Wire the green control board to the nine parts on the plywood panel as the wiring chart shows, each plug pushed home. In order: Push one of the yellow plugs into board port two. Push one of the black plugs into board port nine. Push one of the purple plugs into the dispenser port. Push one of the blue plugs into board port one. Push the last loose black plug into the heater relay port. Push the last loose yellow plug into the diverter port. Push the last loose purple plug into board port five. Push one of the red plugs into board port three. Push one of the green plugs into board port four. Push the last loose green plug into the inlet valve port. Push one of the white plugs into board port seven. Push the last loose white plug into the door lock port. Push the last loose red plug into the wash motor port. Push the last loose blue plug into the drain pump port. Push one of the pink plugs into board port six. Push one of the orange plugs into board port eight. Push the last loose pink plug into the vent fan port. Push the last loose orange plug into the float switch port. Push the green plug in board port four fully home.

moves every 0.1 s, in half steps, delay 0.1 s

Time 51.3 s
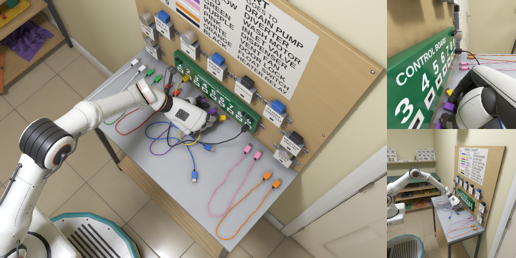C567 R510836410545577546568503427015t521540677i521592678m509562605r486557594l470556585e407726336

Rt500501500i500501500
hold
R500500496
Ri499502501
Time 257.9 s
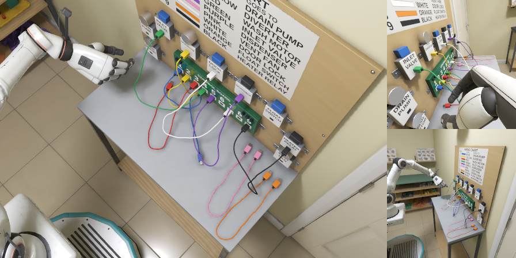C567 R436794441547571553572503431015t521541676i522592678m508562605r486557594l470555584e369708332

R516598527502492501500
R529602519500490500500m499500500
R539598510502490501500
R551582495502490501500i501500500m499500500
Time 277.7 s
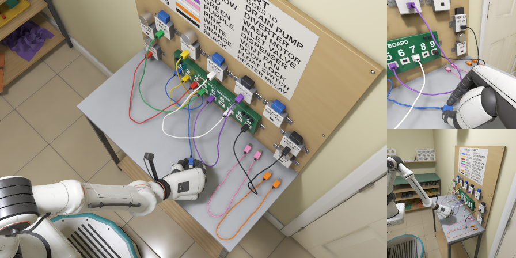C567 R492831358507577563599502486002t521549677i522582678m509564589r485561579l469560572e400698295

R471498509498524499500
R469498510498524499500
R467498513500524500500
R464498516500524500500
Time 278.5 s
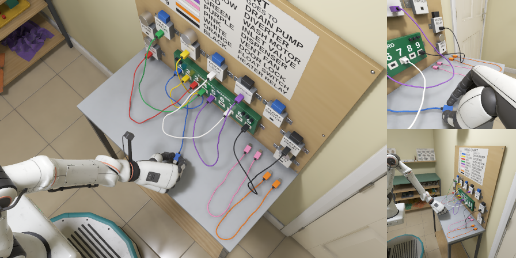C567 R477831364530577556587502451002t521549677i522582678m509564589r485561579l469560572e388696303

R444498547500524500500
R439496554500526500500
R431498560499524502500
R424500568499522502500
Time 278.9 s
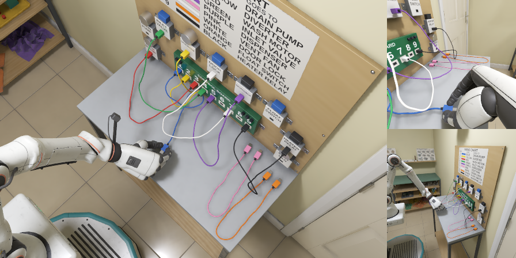C567 R467830372540577550577501436002t521549677i522582678m509564589r485561579l469560572e384697310

R416498576500518500500
R414500581502514501500
R417500580502512501500
R417500580502510501500
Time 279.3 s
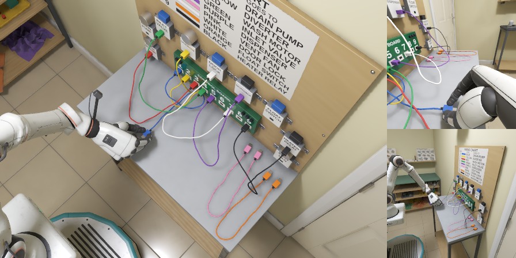C567 R449830387546577543567501426002t521549677i522582678m509564589r485561579l469560572e377701321

R421498580502508501500
R432500573502508501500
R441500568500508500500
R446500565502506501500
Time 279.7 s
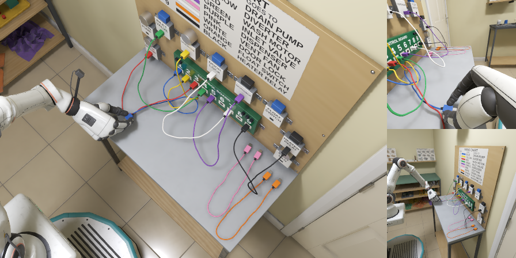C567 R432830403550577539560502420002t521549677i522582678m509564589r485561579l469560572e369708332

R452500565502504501500
R454500566502504501500
R462502563502504501500
R478504554502502501500
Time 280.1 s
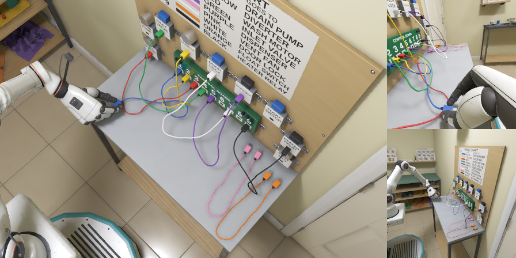C567 R421831417552578536556501417002t521549677i522582678m509564589r485561579l469560572e365716341

R491506546502502501500
R500506540
R501504532
R501500515
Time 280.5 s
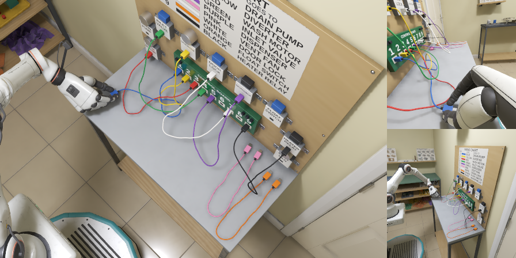C567 R418833429552578534553501415002t521549677i522582678m509564589r485561579l469560572e363726349

hold
R501496498
hold
hold
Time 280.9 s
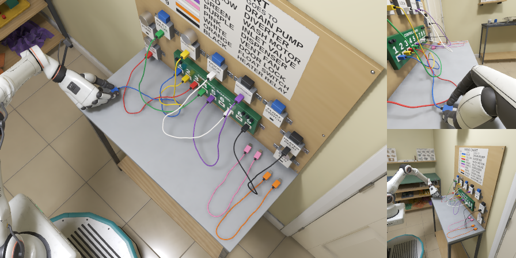C567 R418833430552578535554502416003t521549677i522582678m509564589r485561579l469560572e363726349

hold
R501498496
hold
R501498496
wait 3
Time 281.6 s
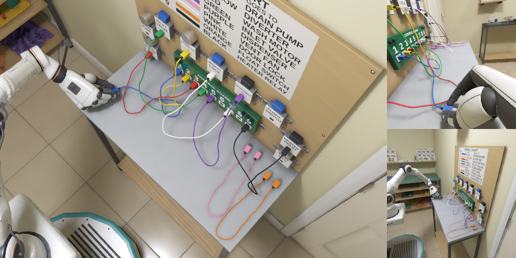C567 R419833430552578535554502416003t521549677i522582678m509564589r485561579l469560572e363726349

hold
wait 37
R489504502
R479510505
R483514504
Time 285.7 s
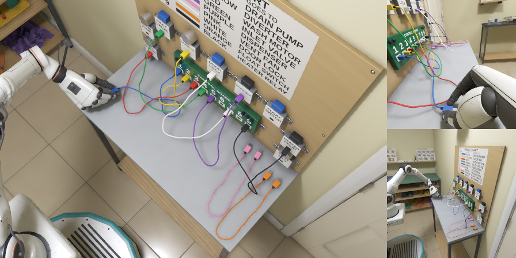C567 R417834431552578535554502416003t521549677i522582678m509564589r485561579l469560572e362727350

R494514500
R499508497
hold
hold
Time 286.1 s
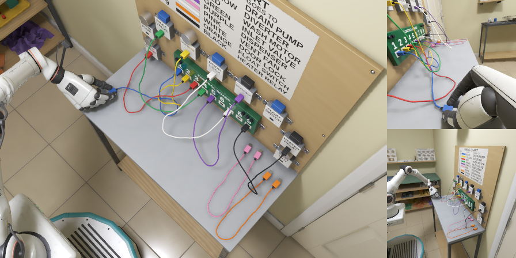C567 R416836431552577535554502416003t522549677i522582678m509564589r485561579l469560572e362728351

Rt501514496i502486496
Rt500505499i501495499
Rt500499500i500501500
Rt500498500
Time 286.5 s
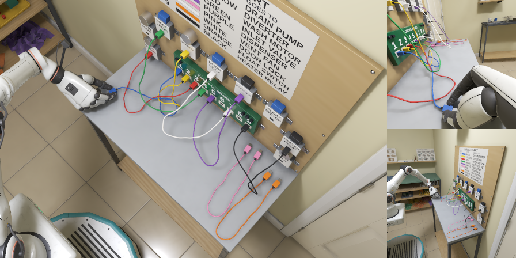C567 R415836431552578535554502416003t522549677i522583679m509564589r485561579l469560572e362728351

Rt500498500i500501500
Rt500498500i500502500
R501498498t499495500i499506500m500499502r500499502l500499502
Rt499491499i498510499m500500503l500500504
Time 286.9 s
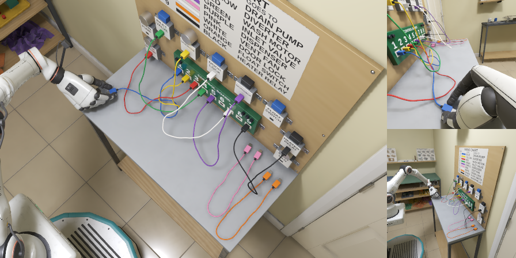C567 R415837431552578535554502416007t522546677i522585679m509564589r485561579l469560572e362728351

Rt499491499i499509499m500498510r500497508l500498505
Rt499492499i499507499m500499506r500498506l502497508
Rt500499500m500497507l501498505
Rt501503500i500501500m499500508r500499507l502498506
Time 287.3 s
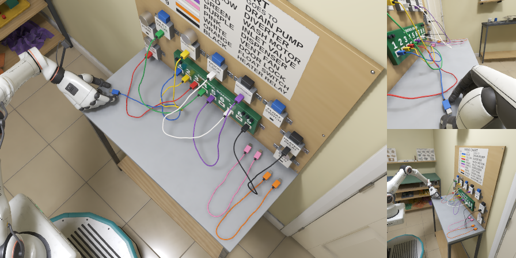C567 R415837431552578535554502416020t521537676i521595678m509562597r485558586l469557578e362728351

R501496498t501510499i501493499m499500505r500500504l501499502
R499490497t501515497i502486497m500502499r500501499l501500498
R498480495t501516496i502483496m500500495r500500496l501501496
R496476494t499494502i499504502m500501504r500500503l500500502
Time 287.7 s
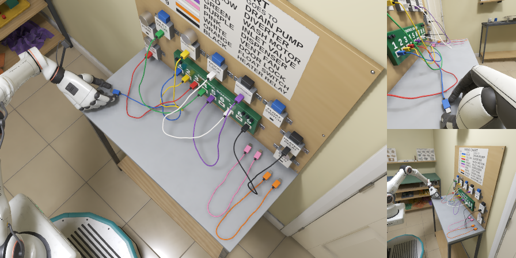C567 R415836431552578535554502416010t522545675i522590676m509561602r486558591l470556582e362728351

R494474493t499489503i498509503m500500503r500498504l500500502
R490470492m500502505r500500503l500500503
R486466491m500500502r500500502l501500502
R490478492500502500500
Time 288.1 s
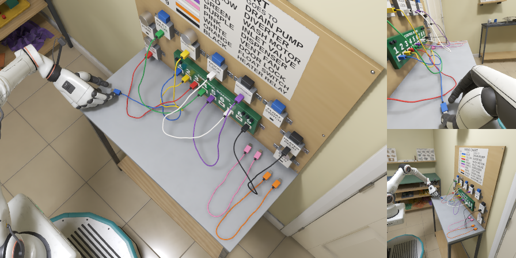C567 R414830430552578536554502416016t521540677i522593678m509562603r486556592l469556583e361724348

hold
hold
hold
R501498498
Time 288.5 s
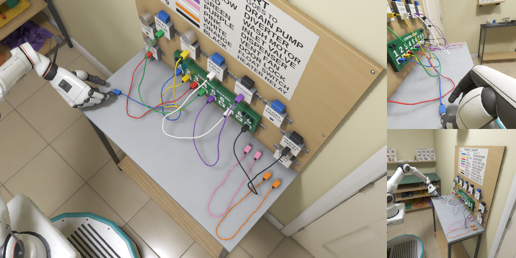C567 R413828430552578535554502416017t521540677i521593678m509561605r486557594l470556585e361723347

R501498496500492500500
R505498493500480500500
R506496489501470498500
R507496488501466498500
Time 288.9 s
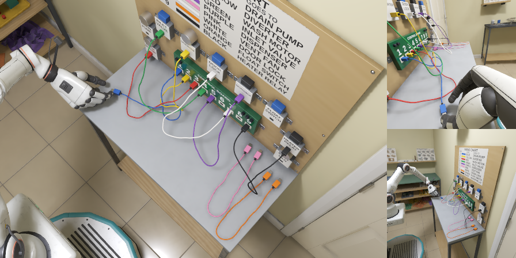C567 R413828430549577540562502421017t521540677i521593678m509561605r486557594l470556585e361718343

R507496488500464500500
R509496488500464500500
R509496488500464500500
R507498488500462500500
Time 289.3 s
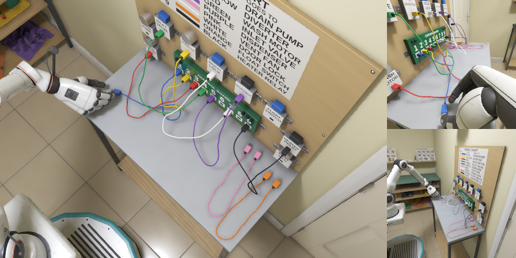C567 R414828428537577552581501441017t521540677i521593678m509561605r486557594l470556585e363710335

R507498488500464500500
R509498488501464498500
R508496490501464498500
R508496490502464501500
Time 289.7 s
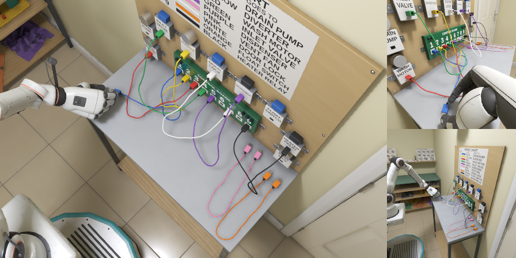C567 R415828427524577559593500463017t521540677i521593678m509561605r486557594l470556585e365705329

R508496490502464501500
R509498488500464500500
R510498491500464500500
R513498494502464501500
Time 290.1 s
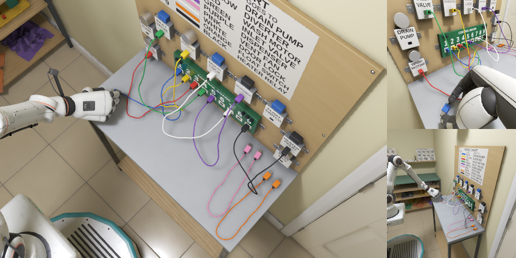C567 R416828426507577563599500489017t521540677i521593678m509561605r486557594l470556585e369701322

R514500497502466501500
R514500497502468501500
R514500497501470503500
R513498499501472503500
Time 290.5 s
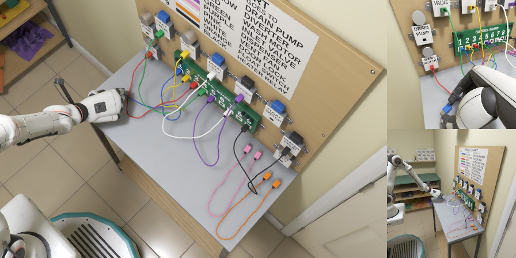C567 R418828426491577563599500515017t521540677i521593678m509561605r486557594l470556585e375699318

R513498500501474503500
R513500500499476502500
R515500501500476500500
R513498500502476501500
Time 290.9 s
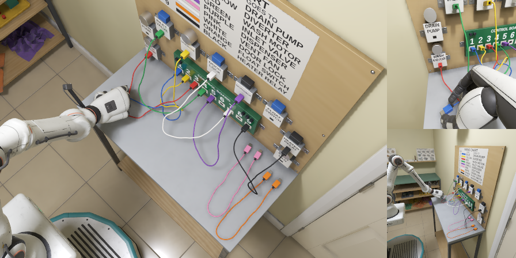C567 R420829427476577559593501537017t521540677i521593678m509561605r486557594l470556585e382700317

R513498500501476503500
R513498500501476503500
R515500501499476502500
R514500503499474502500
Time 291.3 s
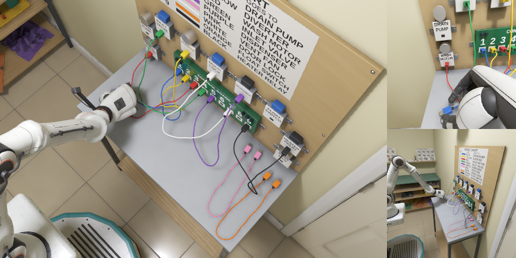C567 R422829427465577554585502553017t521540677i521593678m509561605r486557594l470556585e388702317

R516500504501470503500
R516502502501470503500
R516500504499468502500
R516500504500466500500
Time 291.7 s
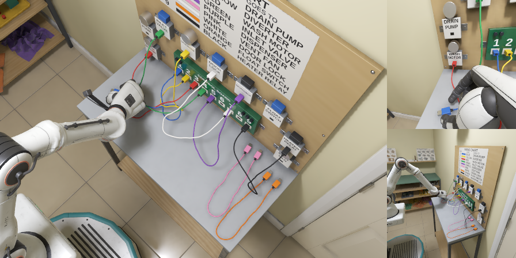C567 R425830428455577546573502568017t521540677i521593678m509561605r486557594l470556585e393705318

R516500504500466500500
R515500501499472502500
R506498500499484502500
R503498499
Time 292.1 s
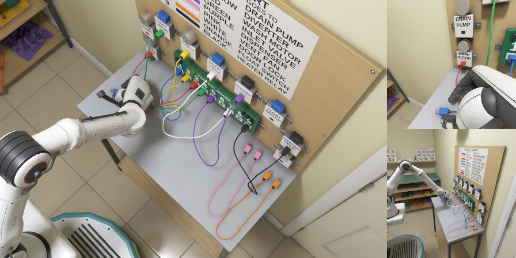C567 R428831428444577532553504585017t521540677i521593678m509561605r486557594l470556585e402711322

hold
hold
R491504507504496501500
R484510515506492500500
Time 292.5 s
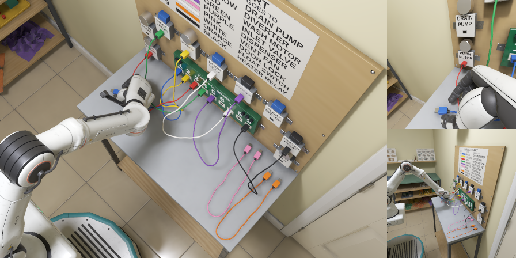C567 R428831428444577531552504585017t521540677i521593678m509561605r486557594l470556585e402711322

R487516512504494501500
R494514504502496501500
R498514499
R499514497
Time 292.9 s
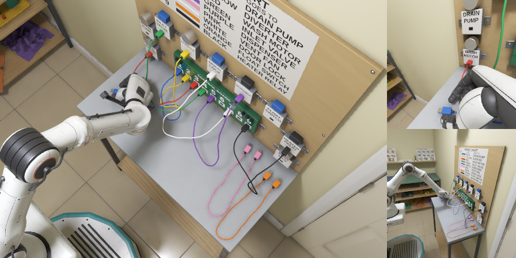C567 R425834431442576530548502588017t521540677i521593678m509561605r486557594l470556585e404714325

R499510497
hold
hold
hold
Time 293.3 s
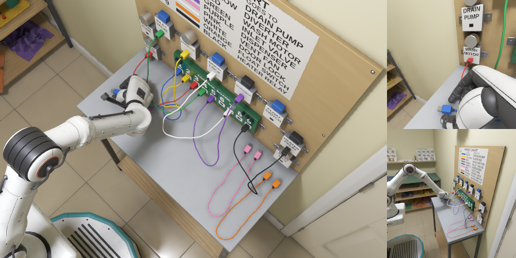C567 R425836431442575530548502588017t521540677i521593678m509561605r486557594l470556585e404715326

hold
Rt500504500i500497500
Rt500506500i500495500
hold
Rt500505500i500495500
Rt500504500i500495500
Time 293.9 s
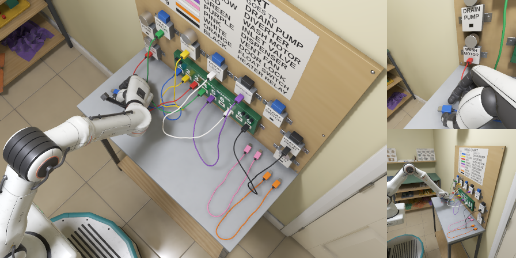C567 R425836431442575531548502588010t521545677i522589678m509561605r486557594l470556585e404715326

Rt500504500i501495500
Rt500504500i501495500
Rt500501500i500498500
Rt501507498i501492498m500500498r500500498l500500498
